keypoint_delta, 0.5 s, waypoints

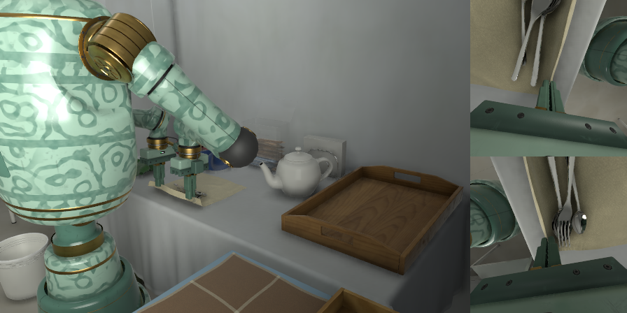R -157 460 1051, -6 100 -6, 69 9 72, 2. L -272 460 1162, -5 100 -6, -69 -8 -72, 2. Base. Camera 495, -1 31 95, 100 5 0

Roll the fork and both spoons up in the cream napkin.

R512492512492498492486499485 L512492512492498492486500485 B500500500
